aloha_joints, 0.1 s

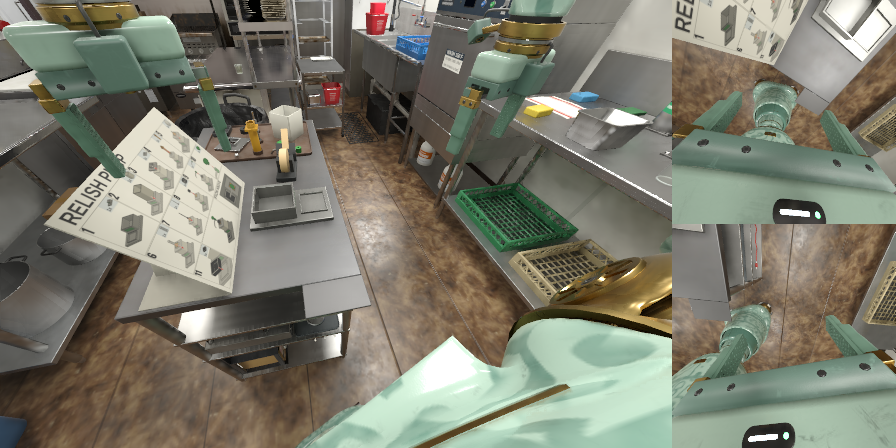R joints 19 136 -10 110 162 -93 35, 355 -445 298, 0 0 -100, 0 -100 0, 110. L joints 132 8 -95 74 163 -122 109, 475 6 337, 0 0 -100, 0 -100 0, 110. Torso joints 293. Base. Head -30 47. Camera 153 -39 478, 59 -35 -73, -51 -86 0
[2.302, 0.137, -1.661, 1.291, 2.853, -2.128, 1.903, 1.00, 0.326, 2.380, -0.177, 1.927, 2.833, -1.628, 0.612, 1.00, 0.293, 0.000, 0.000, 0.000, -0.530, 0.815]

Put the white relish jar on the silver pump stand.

[2.301, 0.139, -1.661, 1.291, 2.853, -2.128, 1.902, 1.00, 0.324, 2.381, -0.175, 1.927, 2.833, -1.628, 0.613, 1.00, 0.293, -0.003, -0.043, 0.066, -0.530, 0.815]
